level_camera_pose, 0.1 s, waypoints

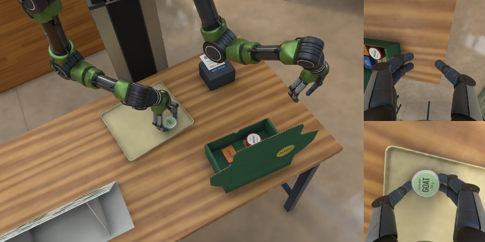R -162 1118 705, 17 97 -14, -62 0 -78, 49, tips 0 -31 145, 12 34 147, -12 35 146. L 333 999 715, -16 98 -6, 91 17 38, 42, tips 0 31 146, 12 -29 147, -12 -29 147. Base. Camera 1141, -9 84 53, 99 10 0
R460780426517597486438500422049t500500500i500500500m500500500 L583750429484598494591517538042t500500500i500500500m500500500 B500500500

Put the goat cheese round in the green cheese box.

R462772426517598486437500422034t500513497i500483497m500496500 L583750429484598493591518538042i500501500 B500501500
